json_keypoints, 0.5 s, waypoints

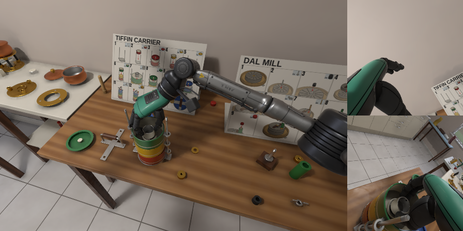R 440 79 142, 2 9 -100, -28 96 8, 29, tips 15 23 124, 24 68 125, 7 68 126, -10 43 56, -22 42 51. L 577 296 527, 56 -10 -82, -81 15 -57, 96, tips 15 19 119, 21 -109 123, 4 -113 122, -12 -113 118, -28 -111 97. Base. Head 0 42. Camera 112 0 541, 70 0 -72, 0 -100 0
{"right": {"points": [437.5, 68.1, 261.4, 446.4, 55.2, 139.9, 432.7, 102.5, 143.9], "thumb": [15.2, 23.4, 124.3], "index": [23.9, 68.0, 125.1], "middle": [6.5, 67.6, 125.8], "ring": [-10.1, 42.6, 55.6], "little": [-22.0, 41.6, 51.1]}, "left": {"points": [509.3, 307.6, 625.0, 530.2, 304.6, 493.4, 623.8, 287.5, 559.8], "thumb": [14.6, 18.9, 119.2], "index": [20.6, -109.0, 122.8], "middle": [3.7, -113.3, 121.8], "ring": [-12.5, -113.5, 117.6], "little": [-28.1, -111.4, 97.1]}, "base": [0.0, 0.0, 0.000], "head": [0.000, 0.734]}

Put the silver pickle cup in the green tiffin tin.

{"right": {"points": [437.0, 67.4, 252.7, 444.9, 61.7, 131.8, 435.3, 94.7, 134.6], "thumb": [15.7, 33.4, 122.2], "index": [22.8, 64.5, 124.4], "middle": [6.3, 62.2, 123.7], "ring": [-10.6, 42.1, 55.8], "little": [-21.6, 41.5, 51.2]}, "left": {"points": [509.2, 307.5, 625.0, 530.1, 304.5, 493.4, 623.7, 287.4, 559.8], "thumb": [14.7, 19.0, 119.1], "index": [21.0, -112.6, 120.6], "middle": [3.8, -113.5, 121.7], "little": [-28.1, -111.6, 97.0]}, "base": [0.2, 0.1, 0.000]}
